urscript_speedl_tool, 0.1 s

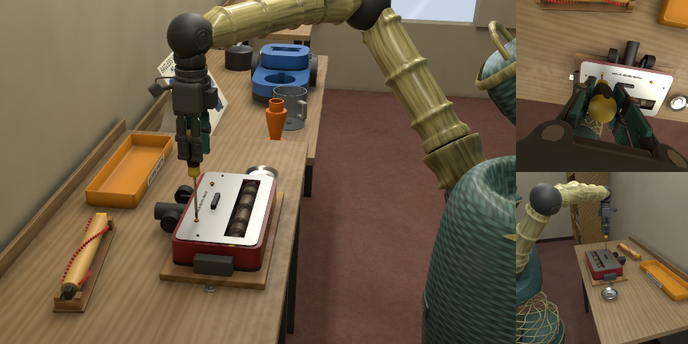R -122 536 1186, 1 100 -1, 26 1 97, 31. Camera 744, 1 44 90, 100 -2 0

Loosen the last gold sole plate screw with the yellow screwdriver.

speedl(in_tool([0.008, 0.002, 0.002, 0.01, 0.01, 2.12]), a=5)
rq_move(207)
